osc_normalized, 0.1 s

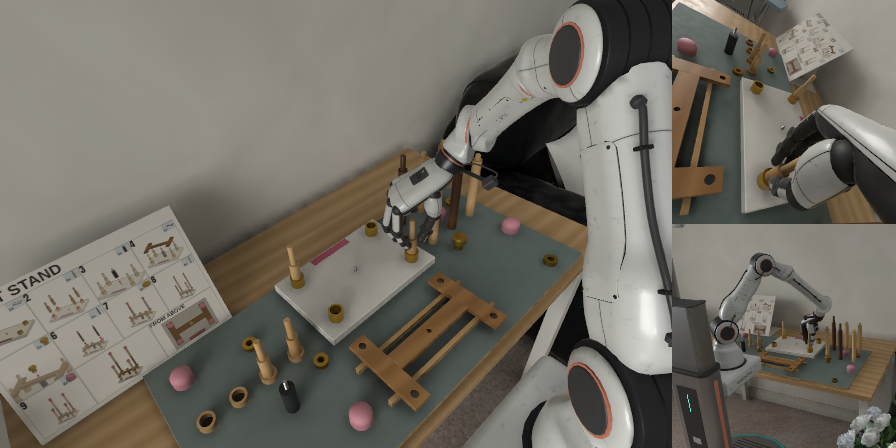R 554 -208 107, 1 -1 -100, 53 85 0, 15, tips 21 47 176, 34 81 178, 9 84 177, -14 61 79, -31 59 72. Base. Camera 84 351 781, 62 -45 -65, -65 -76 -9

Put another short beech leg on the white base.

[0.000, 0.000, 0.000, -0.001, -0.001, -0.014, 1.00, 0.000, -0.031, 0.012, 0.005, 0.015, 0.006, 0.000, 0.012, 0.006, 0.000, 0.000, 0.000, 0.000, 0.000, 0.000, 0.000, 0.000, 0.000]
